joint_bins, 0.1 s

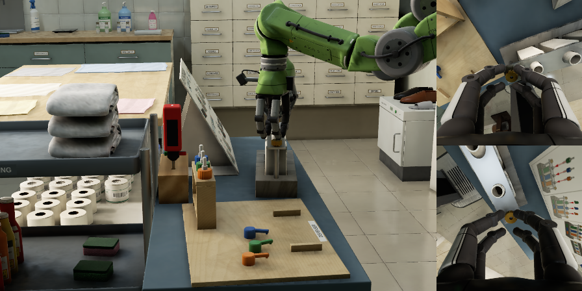R joints 9 -7 29 95 109 160 123, 441 -254 159, 0 0 -100, 93 -38 0, 13, tips 19 -14 146, 18 15 147, -18 14 147, -18 -14 147. L joints -29 -12 61 56 131 133 -128, 448 -10 160, 0 0 -100, -32 -95 0, 12, tips 18 14 146, 18 -14 147, -18 -14 146, -18 14 146. Torso joints 808. Base. Camera 433 1471 519, 9 -96 -26, -100 -9 -1

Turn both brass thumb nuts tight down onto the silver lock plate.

129 123 137 123 133 123 90 24 128 128 128 128 128 128 128 127 128 128 128 128 129 131 122 133 126 131 163 22 128 128 128 128 128 128 128 128 128 128 128 128 128 128 128 128
